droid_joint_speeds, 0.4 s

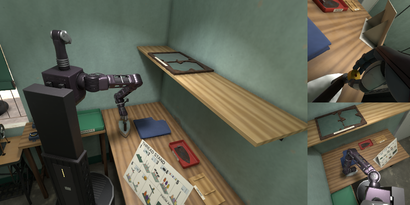R joints 83 45 -137 107 -96 77 23, 301 -284 163, 0 0 -100, -75 -66 1, 18, tips 13 22 104, 19 53 105, 4 51 105, -9 36 47, -18 36 43. Torso joints 875. Base. Camera -804 -671 1048, 85 12 -51, 19 -98 8

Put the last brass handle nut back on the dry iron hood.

[-0.02, -0.01, 0.00, -0.03, -0.02, -0.01, -0.03, 0.96, 0.000, 0.000, 0.000, 0.000, 0.000, 0.000, 0.000, 0.000, 0.000, 0.000, 0.000, 0.000, 0.000, 0.000, 0.000, 0.000, 0.000, 0.000, 0.000]
